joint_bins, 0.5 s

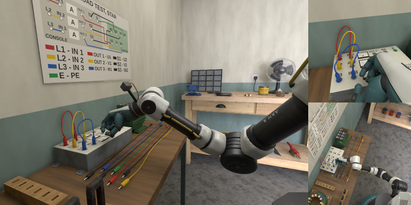R joints 25 32 110 29 -69 59, 603 -338 101, 43 49 -76, 81 -58 8, 8, tips 17 31 106, 18 64 108, 6 43 74, -10 41 66, -22 39 59. Torso joints 246. Base. Camera 291 123 306, 25 -95 -17, -97 -25 -2

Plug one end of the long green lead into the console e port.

125 157 127 198 124 64 22 128 128 128 128 128 128 128 128 128 128 128 128 128 128 128 128 128 128 128
